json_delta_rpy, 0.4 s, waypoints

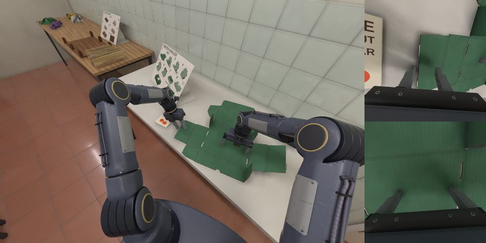R 536 -41 15, 0 0 -100, 0 -100 0, 109. L 538 271 27, -1 -43 -90, -1 -90 43, 44. Base. Camera 43 35 683, 61 28 -74, 42 -91 0

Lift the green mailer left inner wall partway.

{"right": {"position": {"x": -2.3, "y": -0.1, "z": -10.7}, "rotation": {"roll": -0.1, "pitch": 0.3, "yaw": 0.1}}, "left": {"position": {"x": 0.7, "y": -15.5, "z": 7.6}, "rotation": {"roll": -0.6, "pitch": 0.1, "yaw": 0.0}}, "base": {"forward": -0.1, "left": 0.2, "turn_left": 0.0}}
